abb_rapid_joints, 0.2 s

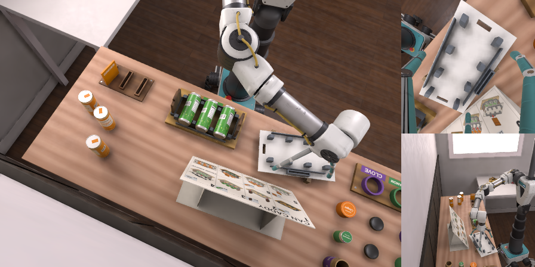R joints 80 -6 -90 53 -100 85 -123, 548 194 73, 0 -1 -100, 100 5 0, 175, tips 0 -113 193, 97 56 193, -97 56 193. Torso joints 427. Base. Camera 871 -183 991, -35 1 -94, -18 98 7
MoveAbsJ [79.5,-6.5,-89.6,52.8,-100.3,84.9,-123.4], vmax, fine, tool0;
g_MoveTo 174.9;
Set_thumb [0.0,-112.6,192.9];
Set_index [97.3,56.1,192.8];
Set_middle [-97.3,56.1,193.0];
Set_torso [427.2];
Set_base [0.0,0.0,0.0];

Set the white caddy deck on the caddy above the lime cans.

MoveAbsJ [77.8,-6.5,-90.2,52.1,-101.0,82.9,-124.3], vmax, fine, tool0;
Set_thumb [0.0,-112.8,192.8];
Set_index [97.4,56.0,192.7];
Set_middle [-97.7,56.2,192.8];
